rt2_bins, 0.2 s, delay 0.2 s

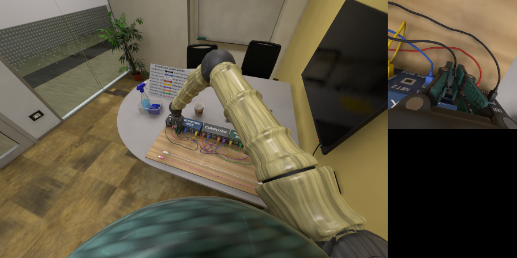R 848 -3 63, 0 0 -100, 48 88 0, 11. Camera 128 -12 891, 65 -10 -75, -15 -99 0

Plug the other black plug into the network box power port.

0 130 127 128 128 128 128 255
